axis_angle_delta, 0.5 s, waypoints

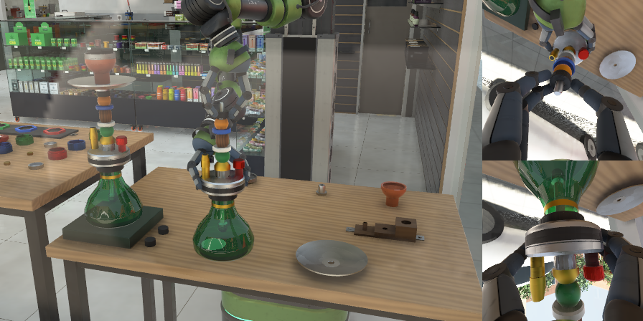R 682 -40 876, 64 45 -62, -57 82 0, 94, tips 0 -54 145, 12 57 147, -12 57 146. L 682 -33 1042, 21 -7 -98, -34 93 -14, 25, tips 0 20 146, 12 -25 147, -12 -19 147. Base. Camera 1701 315 1277, -91 -27 -31, -29 96 0

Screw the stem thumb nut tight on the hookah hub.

right position: -0.1 0.1 0.0; rotation: -0.48 -0.37 0.79 0.4; gripper: 8.0; thumb: 0.0 3.6 -0.3; index: 0.0 -3.1 -0.1; middle: 0.0 -2.9 -0.2
left position: 0.1 0.1 0.0; rotation: 0.00 -0.01 -1.00 58.8; gripper: 0.7; thumb: 0.0 -1.5 -0.5; index: 0.0 1.1 -0.4; middle: 0.0 1.0 -0.4
base: 0.0 0.0 0.0
